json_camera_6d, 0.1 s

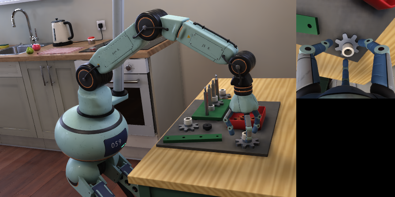R 337 122 1209, 12 94 32, 85 7 -52, 73, tips 0 -44 147, 38 22 147, -39 22 147. Base. Camera 587, -12 -94 -31
{"arm": {"position": [0.337, 0.122, 1.209], "rotation": [0.515, -0.335, 0.789, 0.849, 0.069, -0.524], "gripper": 0.073, "thumb": [0.000, -0.044, 0.147], "index": [0.038, 0.022, 0.147], "middle": [-0.039, 0.022, 0.147]}, "base": [0.000, 0.000, 0.000]}

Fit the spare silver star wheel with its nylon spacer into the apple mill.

{"arm": {"position": [0.337, 0.124, 1.211], "rotation": [0.516, -0.334, 0.788, 0.847, 0.067, -0.527], "gripper": 0.073, "thumb": [0.000, -0.044, 0.147], "index": [0.038, 0.023, 0.146], "middle": [-0.039, 0.022, 0.147]}, "base": [0.000, 0.000, 0.000]}
